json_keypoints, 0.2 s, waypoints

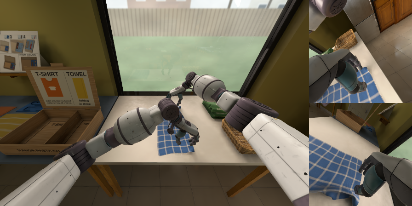R 955 -166 71, 1 1 -100, 12 99 1, 49, tips 22 24 153, 30 93 154, 6 94 154. L 584 -174 66, -1 2 -100, -2 100 2, 48, tips 22 -25 153, 30 -93 154, 6 -93 154. Base. Head 0 35. Camera 233 1 582, 82 0 -57, 0 -100 0
{"right": {"points": [954.5, -166.7, 190.8, 951.3, -200.2, 70.6, 959.6, -131.7, 71.1], "thumb": [21.7, 24.2, 152.9], "index": [29.8, 93.4, 154.4], "middle": [5.7, 93.9, 154.3]}, "left": {"points": [584.9, -175.9, 186.0, 583.4, -139.6, 66.6, 585.0, -207.7, 65.3], "thumb": [21.8, -24.5, 152.9], "index": [29.8, -92.7, 154.1], "middle": [5.9, -93.5, 154.0]}, "base": [0.0, 0.0, 0.000], "head": [0.000, 0.609]}

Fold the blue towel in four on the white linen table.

{"right": {"points": [955.0, -154.4, 184.8, 952.1, -190.0, 64.7, 958.9, -118.2, 64.9], "thumb": [20.9, 21.4, 153.6], "index": [29.8, 94.6, 155.0], "middle": [5.7, 94.4, 154.9]}, "left": {"points": [585.8, -167.2, 177.8, 584.1, -129.4, 58.5, 586.0, -200.3, 57.1], "thumb": [21.8, -22.2, 153.0], "index": [29.8, -94.7, 154.5], "middle": [5.9, -93.9, 154.4]}}
